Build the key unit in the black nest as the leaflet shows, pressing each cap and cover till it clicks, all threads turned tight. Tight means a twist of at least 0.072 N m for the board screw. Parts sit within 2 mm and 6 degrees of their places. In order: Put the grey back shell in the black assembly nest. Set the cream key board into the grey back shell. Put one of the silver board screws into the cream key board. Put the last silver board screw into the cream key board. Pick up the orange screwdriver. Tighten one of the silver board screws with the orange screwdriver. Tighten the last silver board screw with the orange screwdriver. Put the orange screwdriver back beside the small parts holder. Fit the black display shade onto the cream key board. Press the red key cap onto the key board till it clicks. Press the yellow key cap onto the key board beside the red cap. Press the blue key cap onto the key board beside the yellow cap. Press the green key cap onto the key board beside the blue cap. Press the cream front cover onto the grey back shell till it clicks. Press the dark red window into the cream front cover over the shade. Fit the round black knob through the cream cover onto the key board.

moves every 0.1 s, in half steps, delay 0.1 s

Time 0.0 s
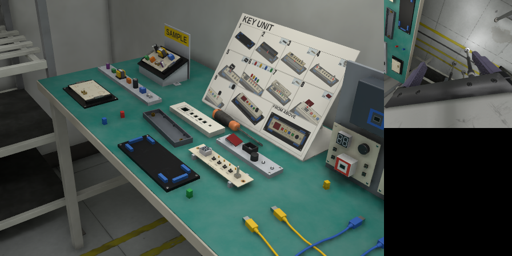C529 R406573418523596513476519405110e425525494

hold
B501498502
B505493507
B511486514
B517479520
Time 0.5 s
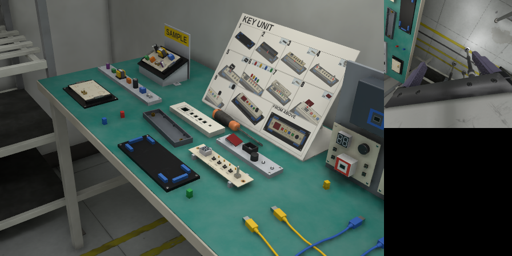C529 R409573418523596513478519404110e427525494

B521473526
B525468531
B528464535
B531462537
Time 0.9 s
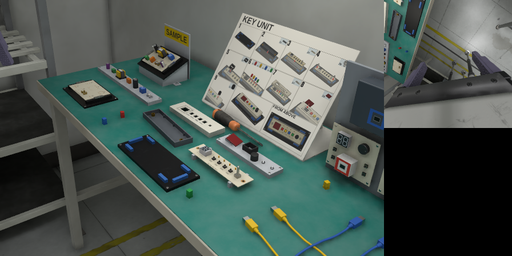C529 R426573420522596515486519403110e436525497

B532461539
B532461539
B530462538
B528465535
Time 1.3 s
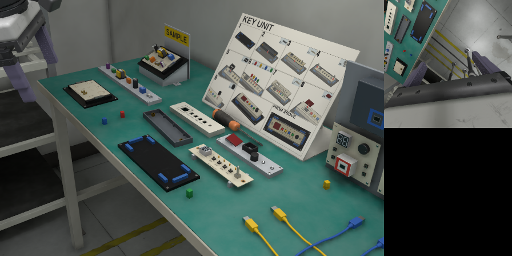C529 R446573424520596518498519402110e448525502

B525469531
B521473526
B516479520
B511486514
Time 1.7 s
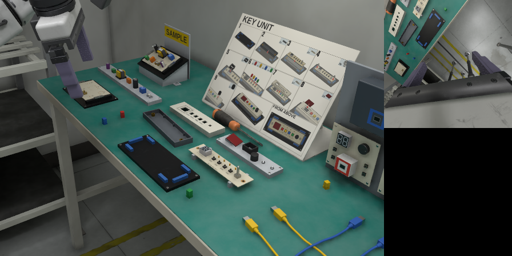C529 R461574428518596519506519402110e456525506

B506493507
hold
hold
hold
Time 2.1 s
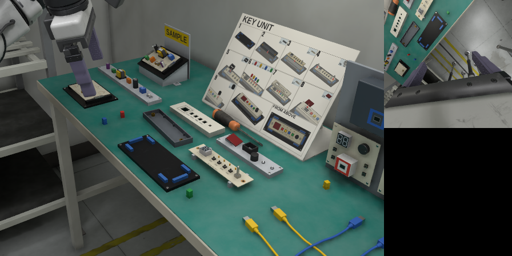C529 R463573429518596520507519402110e457525507

hold
hold
R512506503498502499500
R526512508499506497500
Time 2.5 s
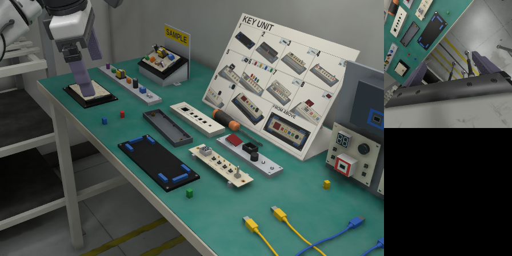C529 R463574429519596519506518402110e457526507

R550524515499514494500
R572534522497518493500
R586540534497522491500
R589542544495524489496e486572556
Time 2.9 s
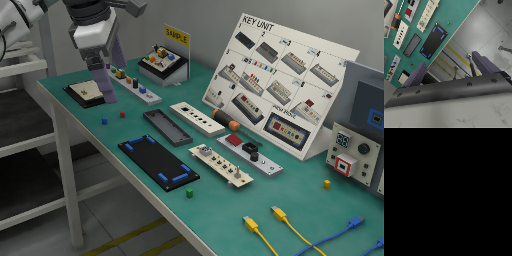C529 R477580434525596515495517402110e457535514

R585542556495524489500e473576564
R581542565495522489492e459572567
R570540575495522489500e445574569
R557540583492522490488
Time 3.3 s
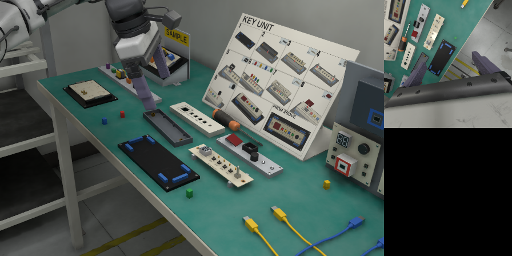C529 R494589447533594507480514403102e449551528

R539542592492522490500
R521542597494524491496
R505542595494524491500
R493544595492524490496
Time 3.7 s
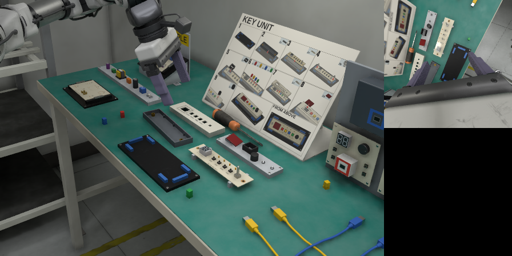C529 R500598467539592496464511407094e428568542

R487548593491526492500
R481552591491528492494
R480556586490530490500
R481558584487532491496e390592488
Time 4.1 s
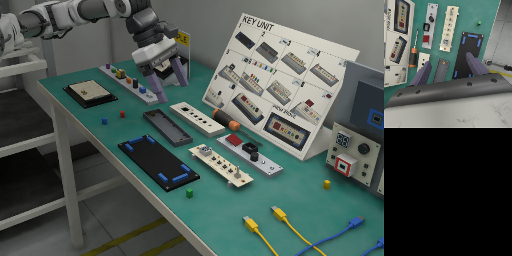C529 R496609486543588481446507416084e401586546

R483562578487534491500
R485564572487536491500
R485564568487536494500
R489562563486534495500
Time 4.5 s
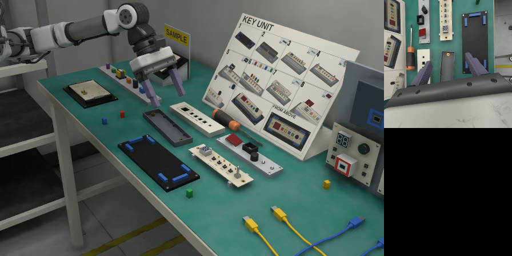C529 R492622502540583461427503432080e385602541

R492556555488532497500
R494550544491528496497
R497538529494518498497
R497528515498510499497
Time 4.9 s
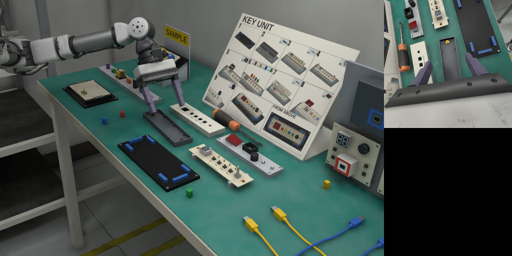C529 R491633512533578447415500447080e384608538

R498516506500504500497
R499506502500500500500
hold
hold
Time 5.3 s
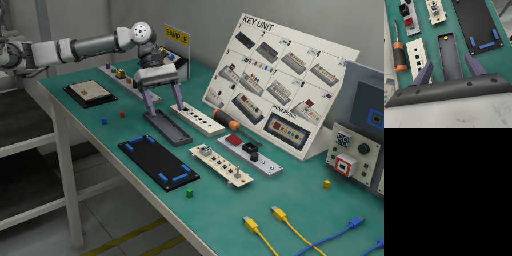C529 R491635513533578446414500448077e384608538

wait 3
R500508500
R498520499
R498536499
R498544499e495526487
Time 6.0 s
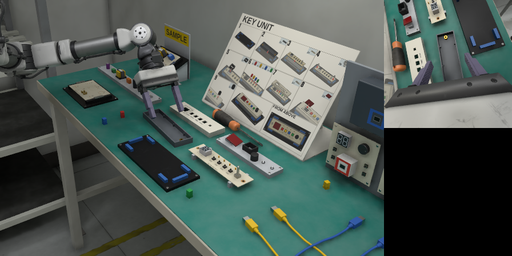C529 R491638513533578446414500448077e384610537

R498538499
R500526500500500500474
R500514500
R499508502
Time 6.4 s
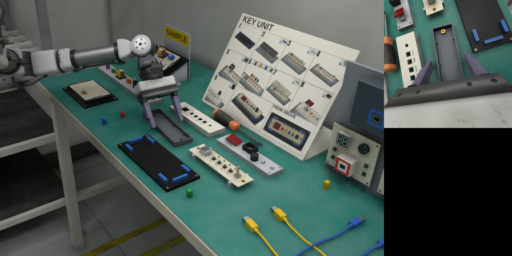C529 R490645512533577446414500448076e383614535

hold
R500500500
hold
R500500500500500500493
R500500500500500500504
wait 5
R500488500
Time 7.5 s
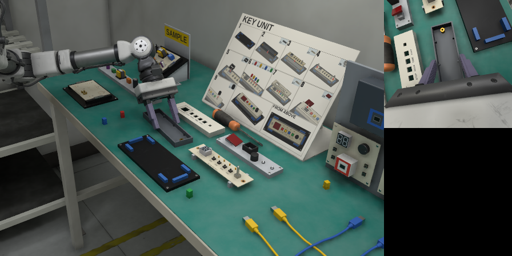C529 R490645513533577446414500448055e383614535

R501470498
R500446490
R498434474500498500500
R496448446500496500500
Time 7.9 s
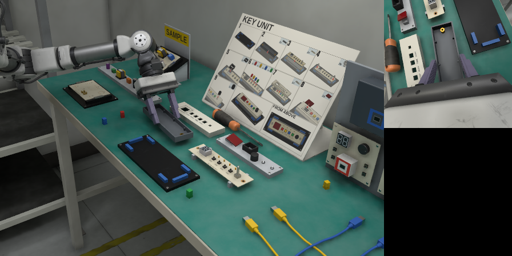C529 R490637511533578446415500448055e383610537

R493472418500494500500
R491490399498494499500
R490496391498494499500e502524487
R490498391497494501500
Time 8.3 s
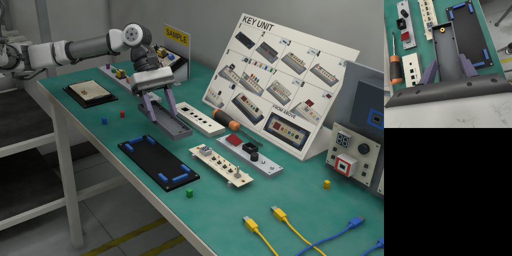C529 R489632493535578448417500444055e383612536

R491502399497494501500
R492512417500496500500
R492522437500496500500
R496528466
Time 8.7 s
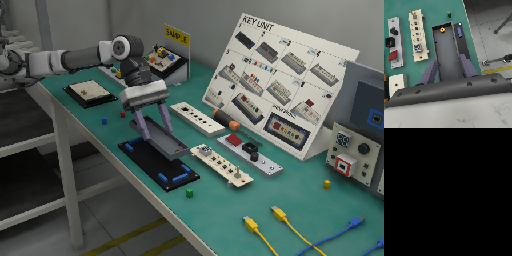C529 R487634474537578449419500441055e386615534

R500528490
R500518500
hold
hold
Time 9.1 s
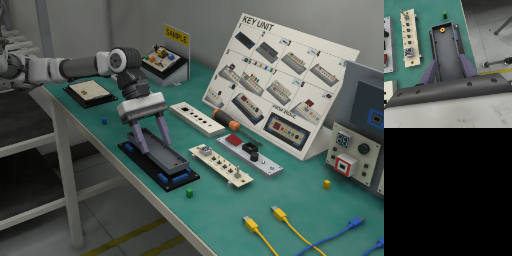C529 R487639471538577449420500440055e385617533

R500500500
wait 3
R499502502
R499506502
R499510502
R501512503
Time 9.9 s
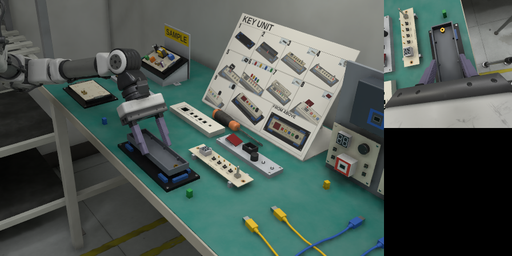C529 R487640471538577449420500440055e384617533

R501512503
R500512500
R498512499e496510492
R500510500
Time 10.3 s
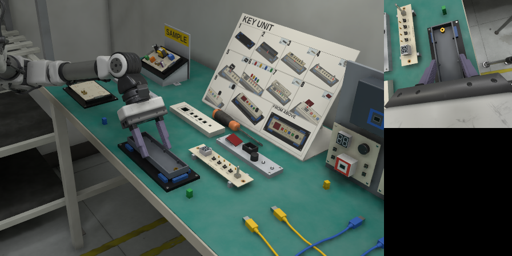C529 R487642471538578449420500440055e383619532

R500510500
R500510500
hold
hold
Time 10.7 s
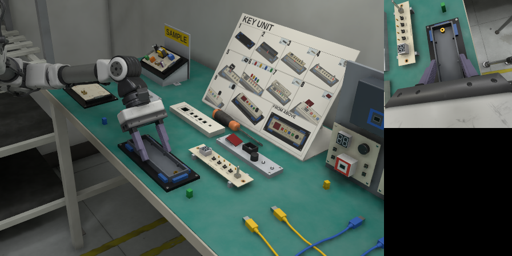C529 R487644471538577449420500440055e383619531

R500502500500500500511
R502500501
hold
hold
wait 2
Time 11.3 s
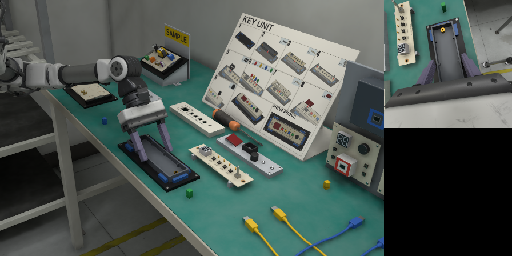C529 R487644471538577449420500440066e383619531

hold
hold
R500490500
R501476498
R507458500
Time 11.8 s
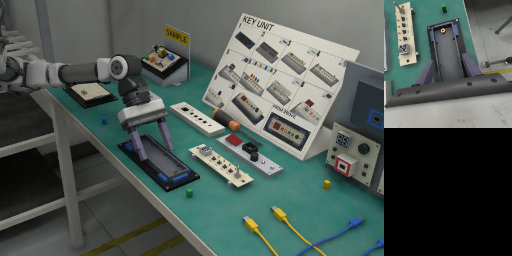C529 R487641471538577449420500440066e384618532

R518450502500500500491
R539460507
R563478511500500500482
R581494512498500499500
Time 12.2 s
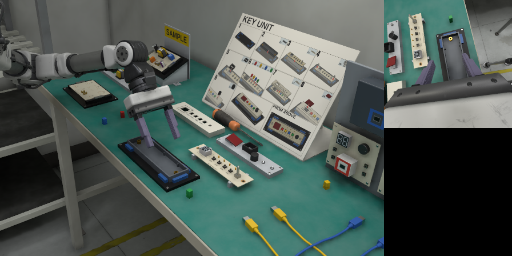C529 R495633473537578449420500440053e394614536

R590500513499500497487
R587500514e572494498
R577500511
R555502508
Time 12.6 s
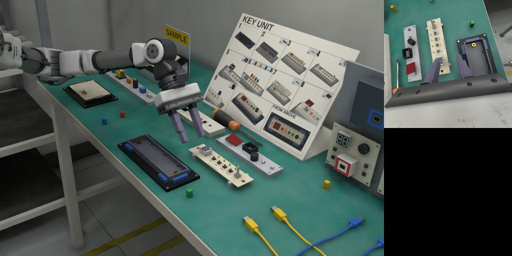C529 R513633475538577448419500441040e410612536

R533500505
R515500503
R504500501498498499497
hold
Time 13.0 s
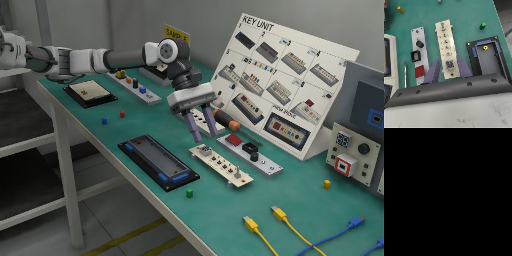C529 R518633476538577448420500440040e413611535

R499500502
hold
hold
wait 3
R500508500
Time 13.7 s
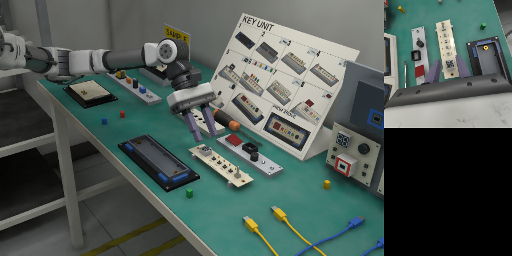C529 R517633476539576448420500440037e413611535

R501518498
R501528498
R500534500502500501500
R499530502
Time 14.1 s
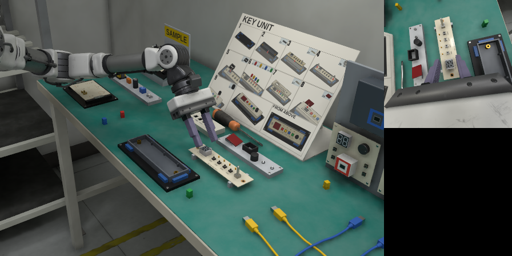C529 R518638476538577448420500440037e412614534

R500522500501500498463
R500512500
R500506500500500500500
hold
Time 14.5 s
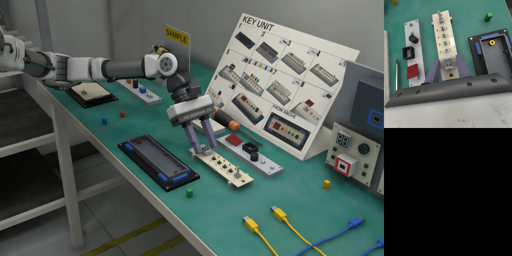C529 R518641476539577449420501440023e411615534

hold
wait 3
R500490500
R497478501
R484466501
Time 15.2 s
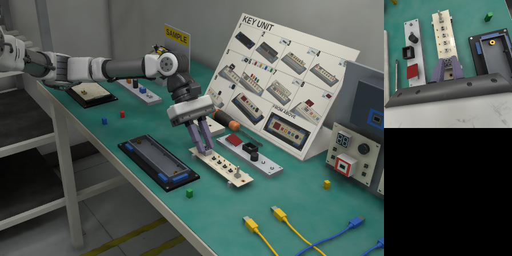C529 R518640476539577449420500440019e412614534

R471464504
R450474509
R432490511e434512501
R413498513e413520496
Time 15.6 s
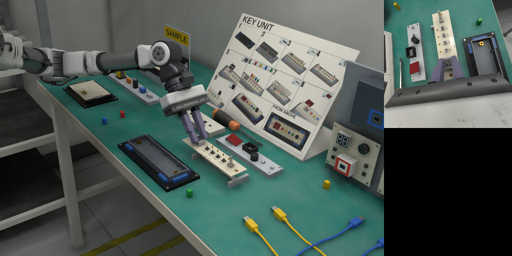C529 R509634477539577449420501440019e403613536

R405500515
R404498517
R408500514
R424502511
